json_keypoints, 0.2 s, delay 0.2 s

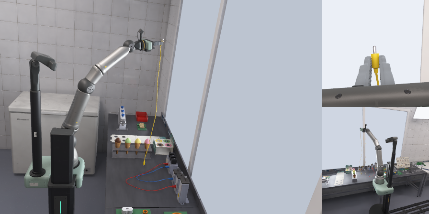R 251 -549 962, 36 -92 14, -93 -36 0, 12. Base. Camera -1538 -220 1188, 92 -20 -35, -16 -98 13
{"arm": {"points": [207.6, -437.9, 944.8, 265.7, -542.7, 962.1, 235.5, -554.5, 962.2]}, "base": [0.0, 0.0, 0.000]}

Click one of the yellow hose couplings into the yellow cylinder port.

{"arm": {"points": [204.4, -420.7, 946.3, 258.0, -527.4, 961.8, 239.1, -535.0, 961.9]}, "base": [-0.2, 0.0, 0.000]}
